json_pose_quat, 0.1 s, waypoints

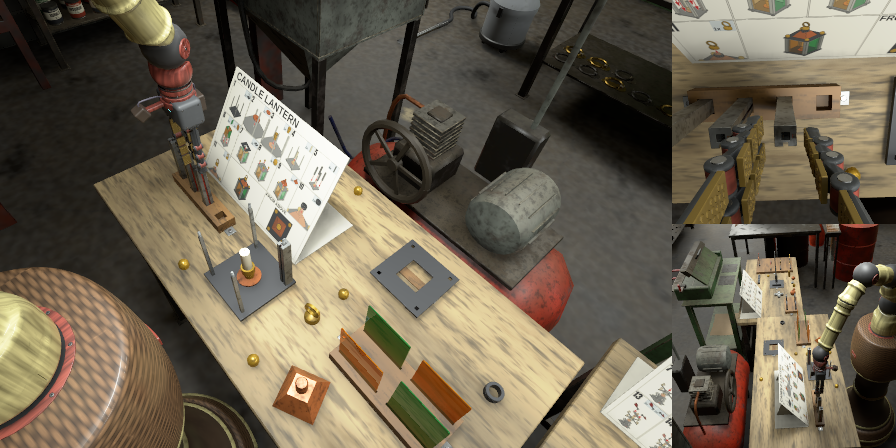R 523 231 177, -1 0 -100, -18 -98 0, 36. Camera 139 -424 863, 51 34 -79, 61 -79 6
{"arm": {"position": [0.523, 0.231, 0.177], "rotation": [0.001, 0.996, -0.091, -0.004], "gripper": 0.036}}

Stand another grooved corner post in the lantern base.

{"arm": {"position": [0.522, 0.231, 0.143], "rotation": [-0.001, 0.996, -0.093, -0.004]}}
